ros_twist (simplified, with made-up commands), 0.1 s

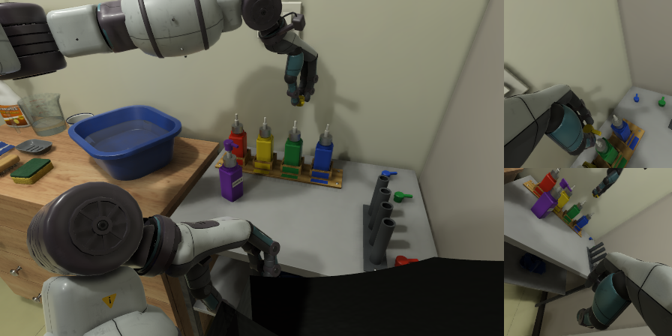R 377 -19 911, 0 -39 -92, 95 -29 12, 50, tips 22 23 154, 30 93 155, 6 93 154. L 858 62 1042, -2 -8 -100, -96 28 -1, 14, tips 21 -39 153, 31 -76 154, 6 -72 154. Base. Camera 163 -145 1306, 74 37 -57, 44 -90 -2

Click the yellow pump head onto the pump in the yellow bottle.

right_twist: {linear: {x: 0.000, y: 0.000, z: 0.000}, angular: {x: 0.00, y: 0.00, z: 0.00}}
right_gripper: {position: 0.050}
right_thumb: {thumb_x: 0.000, thumb_y: 0.000, thumb_z: 0.000}
right_index: {index_x: 0.000, index_y: 0.000, index_z: 0.000}
right_middle: {middle_x: 0.000, middle_y: 0.000, middle_z: 0.000}
left_twist: {linear: {x: -0.022, y: 0.166, z: 0.002}, angular: {x: 0.04, y: -0.04, z: -0.67}}
left_gripper: {position: 0.000}
left_thumb: {thumb_x: 0.000, thumb_y: 0.000, thumb_z: 0.000}
left_index: {index_x: 0.000, index_y: 0.000, index_z: 0.000}
left_middle: {middle_x: 0.000, middle_y: 0.000, middle_z: 0.000}
cmd_vel: {linear: {x: 0.000, y: 0.000}, angular: {z: 0.00}}
